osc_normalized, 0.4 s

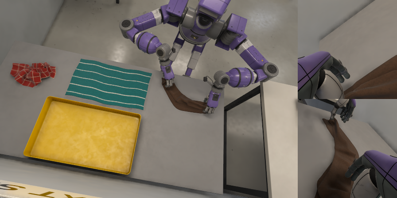R 440 -65 845, 1 1 -100, 66 75 1, 60, tips 15 9 125, 21 84 125, 4 85 125, -13 85 122. L 514 228 852, 0 1 -100, -96 -26 -1, 56, tips 15 -11 125, 21 -83 125, 4 -82 125, -12 -82 122. Base. Camera 1041 -87 1882, -38 -3 -93, -37 92 12

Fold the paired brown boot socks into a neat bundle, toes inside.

[-0.003, 0.016, 0.134, 0.000, 0.000, 0.000, -0.25, 0.000, 0.000, 0.000, 0.000, 0.000, 0.000, 0.000, 0.000, 0.000, 0.000, 0.000, 0.000, 0.160, 0.285, 0.259, -0.010, 0.000, -0.561, -0.18, 0.000, 0.000, 0.000, 0.000, 0.000, 0.000, 0.000, 0.000, 0.000, 0.000, 0.000, 0.000, 0.000, 0.000, 0.000]
